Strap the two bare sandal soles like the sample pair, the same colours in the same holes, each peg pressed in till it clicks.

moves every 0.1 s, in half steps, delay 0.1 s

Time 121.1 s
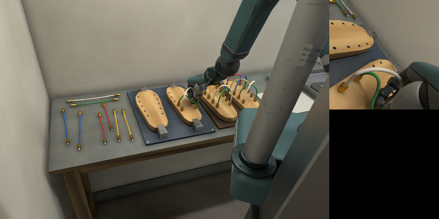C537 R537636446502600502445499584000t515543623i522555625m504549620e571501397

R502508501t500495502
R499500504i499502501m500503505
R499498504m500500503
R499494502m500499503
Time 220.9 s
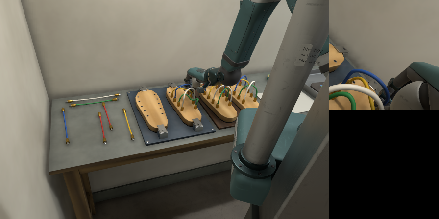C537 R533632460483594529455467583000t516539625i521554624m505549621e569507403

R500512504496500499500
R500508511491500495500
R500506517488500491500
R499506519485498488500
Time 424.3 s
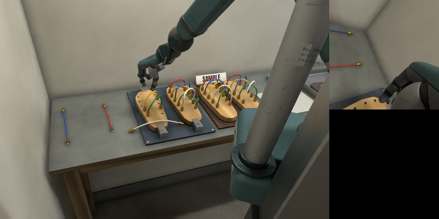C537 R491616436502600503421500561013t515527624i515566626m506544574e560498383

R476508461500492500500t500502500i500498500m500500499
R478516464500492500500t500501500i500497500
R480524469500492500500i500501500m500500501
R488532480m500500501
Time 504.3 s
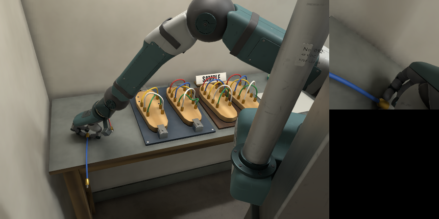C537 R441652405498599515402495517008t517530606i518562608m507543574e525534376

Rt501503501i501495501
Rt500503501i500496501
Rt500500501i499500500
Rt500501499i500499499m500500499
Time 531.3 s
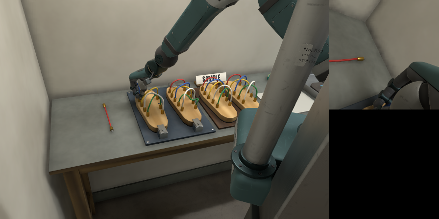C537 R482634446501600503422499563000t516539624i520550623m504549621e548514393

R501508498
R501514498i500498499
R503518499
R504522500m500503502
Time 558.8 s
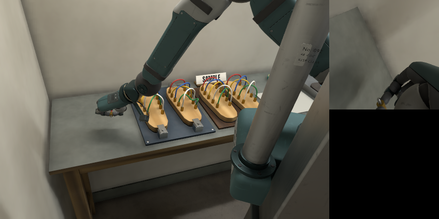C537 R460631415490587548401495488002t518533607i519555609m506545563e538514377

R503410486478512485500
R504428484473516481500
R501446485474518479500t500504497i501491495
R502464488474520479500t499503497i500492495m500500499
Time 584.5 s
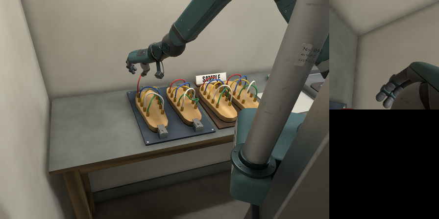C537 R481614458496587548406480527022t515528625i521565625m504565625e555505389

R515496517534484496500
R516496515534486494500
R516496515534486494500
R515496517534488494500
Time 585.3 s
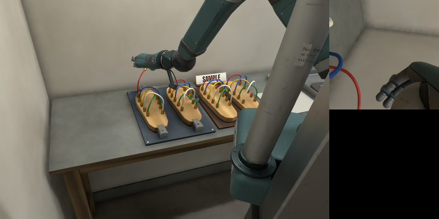C537 R487611466490555583401484499022t515528625i521565625m504565625e554508393

R505500504
hold
R500498500500500500500
R500502500502500501500
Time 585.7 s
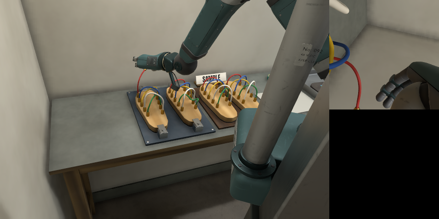C537 R488611467490550586401485497022t515528625i521565625m504565625e554509394

R498518506508498501500
R493536512515498499500
R492542514515498499500
R492536514
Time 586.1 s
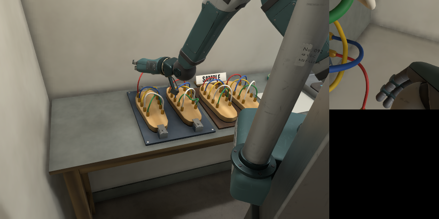C537 R487615469489544589401486494022t515528625i521565625m504565625e552513396

R496528509504500501500
R497522507
R499512504
hold
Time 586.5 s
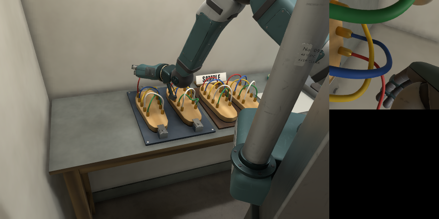C537 R486621471488541590401485494022t515528625i521565625m504565625e548520400

hold
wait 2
Rt500503500i500497500m500497500
hold
Rt500504500m500496500
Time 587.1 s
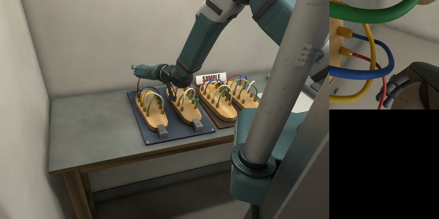C537 R486621471488541590401485494021t515529625i521565625m504565625e548520400

Rt500504500i500497500m500496499
Rt500505500i500497500m500496499
Rt500505500m500496499
Rt501505500i500497500m500496499
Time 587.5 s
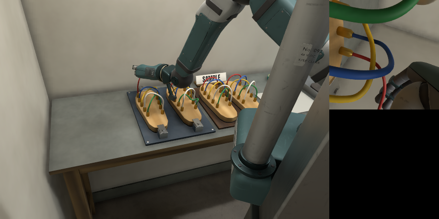C537 R486621471488541590401485494012t515534625i521561625m504560625e548520400

Rt501506499i500496499m500496499
Ri500496499m500496499
Ri500496499m500496499
Ri500496499m500496499
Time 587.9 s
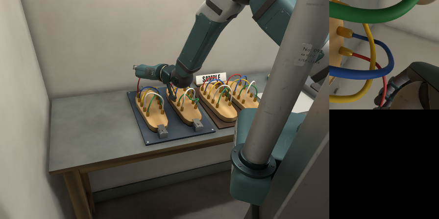C537 R486621471488541590401485494002t516539624i521557625m504555623e548520400

Rm500496499
Ri499496499
R503496499495502502500i499496499
R504490495487504506500
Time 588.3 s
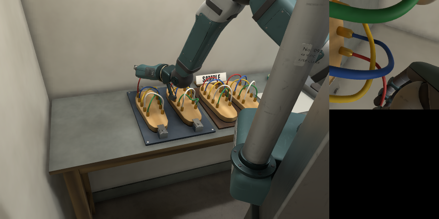C537 R486621471488541590401485494000t516539624i522555625m504550622e548520400

R508486490479506509500i500495499
R511490487472510513500i500495498
R512494485466512515500
R512496485465512514500m501501499
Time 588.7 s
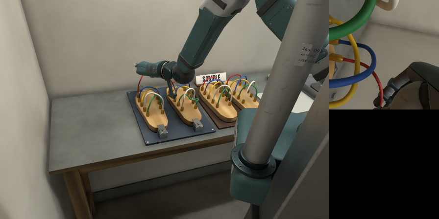C537 R487619469489552584402479501000t516538624i521554625m504550622e550516398

R512496485465514514500
R513496483466514515500m501502500
R513498482467514513500m500501501
R513500482467516513500m500500501
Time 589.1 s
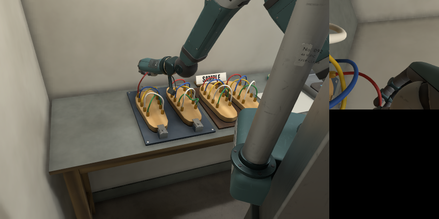C537 R490619466490571570406470517000t516539624i522554624m505551621e553511396

R516502480465516512500m499499501
R517502479468518511500
R516504480468518511500m499499500
R515506484469520514500
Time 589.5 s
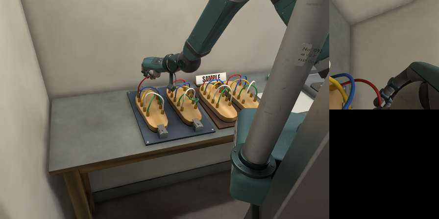C537 R493620461490584553412468535000t516539624i522554624m504549622e556507394

R512508490472522517500m500501501
R511510494475522520500m500502501
R509512499477522521500m500503501
R508512501477522521500m500504501
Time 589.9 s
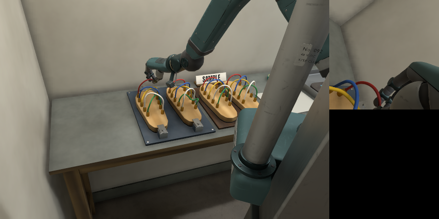C537 R495622458486592536423467554000t516539624i522554624m504549622e557506394

R509512504479524522500
R509512505478524524500
R507516505481522523500m501502501
R505524504481520521500m501499501
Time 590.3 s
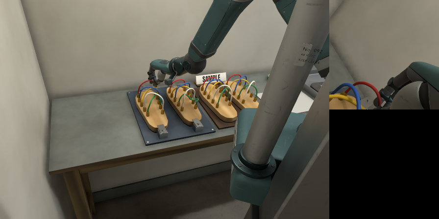C537 R497625458476594525439466571000t516539624i522554624m504552622e558508396

R504524501488514515500m501497500
hold
R503504499499502502500m499495498
Rm499495497
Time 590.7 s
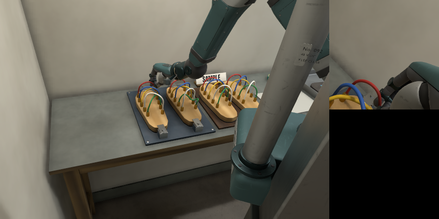C537 R497629458468593519450467580000t516539624i522554624m505552623e556511398

hold
hold
hold
Rm500502501
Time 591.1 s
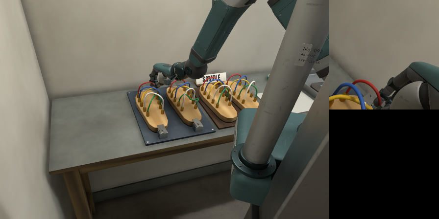C537 R497629458468593519450467580000t516539624i522554624m504548621e556511398

hold
R498504499
R495510496500498500500m500502501
R492516493m500503501
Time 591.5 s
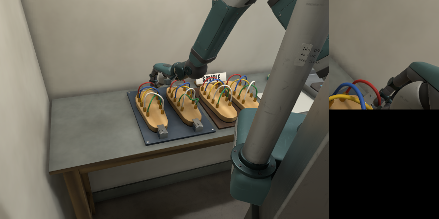C537 R497629458468593519450467580000t516539624i522554624m504549621e556511398

R491518490500498500500m500504502
R493518491502498501500
R496518494
R499518497m501501500
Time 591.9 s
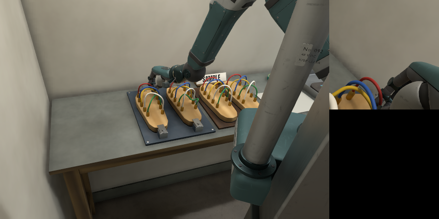C537 R495631456468593519449466579000t516540624i522554624m504551622e555513399

R497516501m501499499
R500514504499500497500m500496498
R505514510497500492500
R507512516495498485500
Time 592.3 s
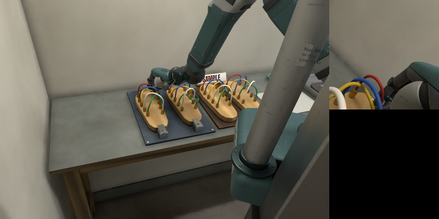C537 R495633456468593518449467579000t517540624i522554624m505552622e554514399

R508510518493496480500
R507502516491494479500
R504500512489494479500
R501498509492492477500
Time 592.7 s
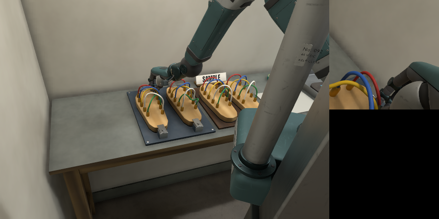C537 R497634459479597513444478580000t516540624i522554624m504549621e555513399

R498498506492488477500
R497498503492486477500
R495498502492486477500
R497498501494488483500
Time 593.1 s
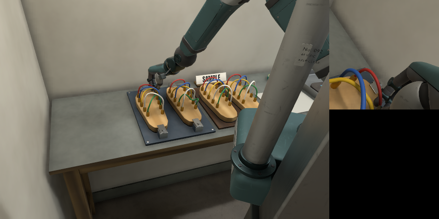C537 R497634460495600505435493576000t516539624i522554624m504549621e556512399

hold
hold
hold
R494490498499502502500
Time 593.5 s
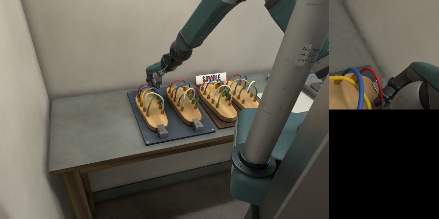C537 R497634460502600502431500572000t516539624i522554624m504549621e555513399

R490482494497504503500
R481482488496506505500
R477490487495506507500
R484496492
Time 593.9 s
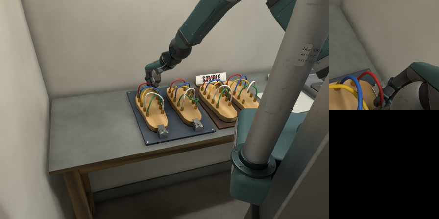C537 R495631459500600500433500574000t516539624i522554624m504549621e555511398

hold
hold
R504500500
R511502500500502500500
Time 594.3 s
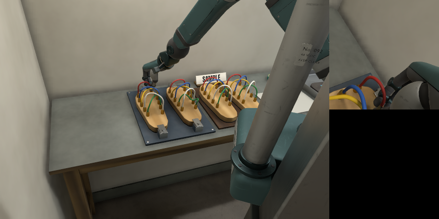C537 R493631458498600499434500575000t516539624i522554624m504549621e555511397

R515504501
R515504501500502500500
R508506501
R500510500
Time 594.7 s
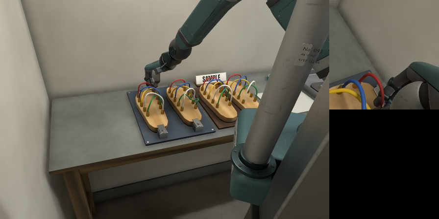C537 R495631458498600499435499576000t516539624i522554624m504549621e555511397

R496512499
R494510498500498500500
R501508503
R506506507501500498500
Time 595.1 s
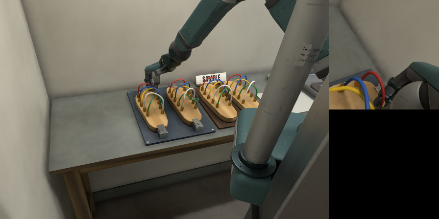C537 R495633458498600499435499576000t516539624i522554624m504549621e555512398

R512506509501500498500
R512506509501498496500
R510506506504494495500
R505502504504492495500t500503500m500499500
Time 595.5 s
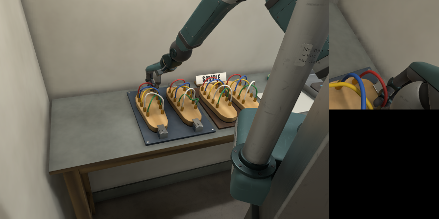C537 R496633459499600500434500575000t516539624i521552623m504548621e555512399

R504502501503494497500t500504500i499496499
Rt500505499
Rt499506499i499496499
Rt499506498i499494498
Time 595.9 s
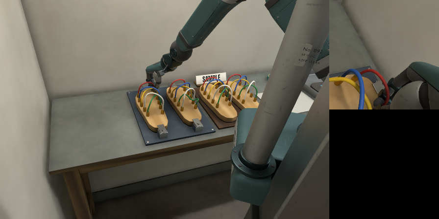C537 R497633460502600503431499572000t516541625i521552624m504548621e555512399

Rt499504498
R504506501t498500499
R506510500
R506512500
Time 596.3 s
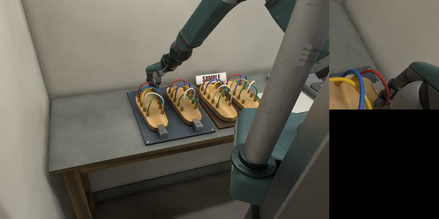C537 R497633460501600503431499572000t516540624i521552624m504548621e555512399

R507516498499500497500t499504499i501499499
Rt499506498
Rt499507498
R504508501t499508497i499498499
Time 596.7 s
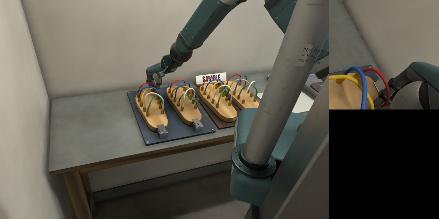C537 R497634460502600503431499572000t516540624i522553624m504547621e555513399

Rt499507498i499497499
Rt499506498
hold
R506508500
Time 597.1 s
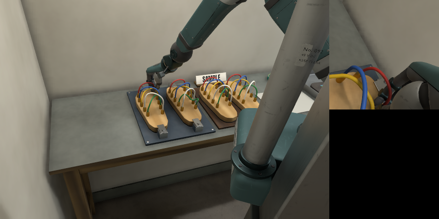C537 R497635460502600502431500572000t516542623i522554624m504548621e555513399

R507510498
R507514498
R506520500
R506522500
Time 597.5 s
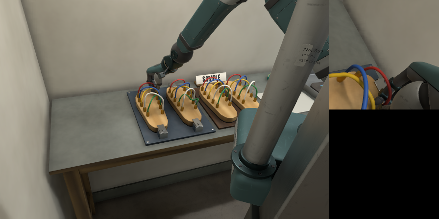C537 R498635459502600503431499572000t516543623i522554625m504548621e555513399

R504520500
Rt498498500i499498499
Rt498496501
Rt498495501
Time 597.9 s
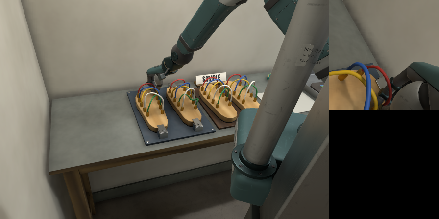C537 R498636459502600503431499572000t515542623i522554624m504547620e555514400

Rt500497501i500501501m500505504
R504510501i500504501m500504505
R499504502
R497498503i499503501m500502504
R497496501m500501504
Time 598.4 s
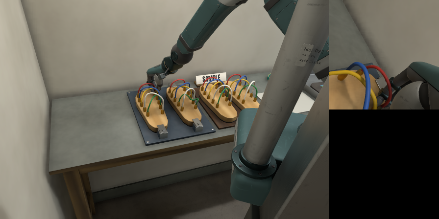C537 R498636460502600503431499572000t515538625i522556625m505546622e555514400

R498492499500500500500t500501500m500500503
R500490500t500505499i500497499m500503501
R500492500t500507499i500496499m500502500
hold
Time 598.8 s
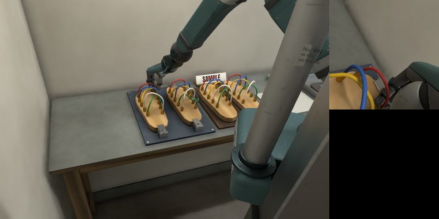C537 R498634460502600502431500572000t515538625i521557625m505547625e555513399

Rt500504499
Rt500504499m500499500
hold
R499500502t500502499i500499500m500501500
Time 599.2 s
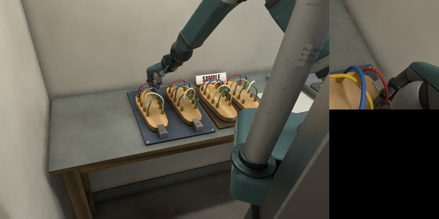C537 R498634460502600502431500572000t515541625i521556625m505549625e555513399

R497500503t500496499i500504500m499508500
R503492510500502500500t500489500i500508500m500514501
R513480518500504500500t500488500i500510500m500515500
R520460521500506500500t500490500m500510500
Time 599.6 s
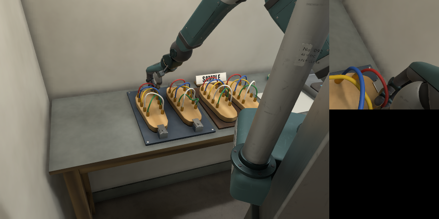C537 R497634461502600502431500573005t515537624i521559625m504555625e556513399

R520442521500506500500t500495500i500503500
R515432517t500499500
R511436511500502500500
R509456505
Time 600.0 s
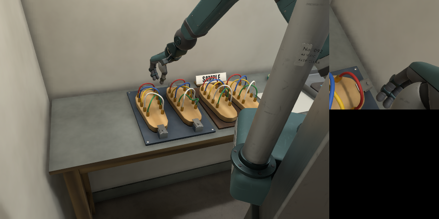C537 R501623465502600502434500575023t515528624i521565625m504565625e560507397

R505480504
hold
hold
R503496497498500499500t500499500i500501500m500501500
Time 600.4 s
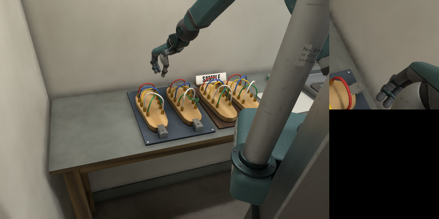C537 R502617465502600502434500575022t515528624i521565625m504565625e563504395

R514472491493496491500t500487500i500513500m500513500
R527448485486494482500t500481500i500519500m500519500
R534432483481492476500
R535432481480490475500
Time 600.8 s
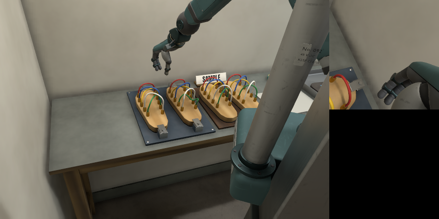C537 R505612464508600498433508574042t515519625i521576625m504576625e565501393

R535432481479490477500
R535434481479490477500
R534436483480490479500
R531442486481492482500
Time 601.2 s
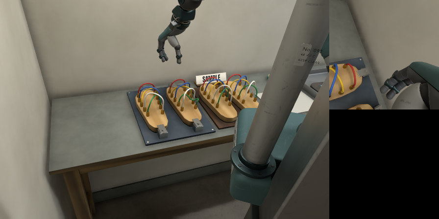C537 R513598459525596485431529567060t515509624i521584625m504584625e569497389

R527450487482492485500
R521460489486494486500
R513476494490496492500
hold
